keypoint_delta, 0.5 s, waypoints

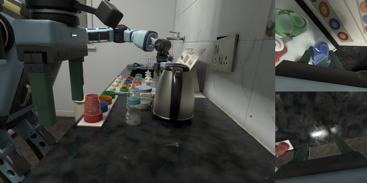R -116 97 257, 0 100 1, -7 1 -100, 89. L 140 211 937, 1 100 -1, 53 -1 -85, 55. Base. Camera 276, 1 27 96, 100 -3 0

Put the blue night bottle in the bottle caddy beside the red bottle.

R500500500 L483407483495500509505500492 B500500500
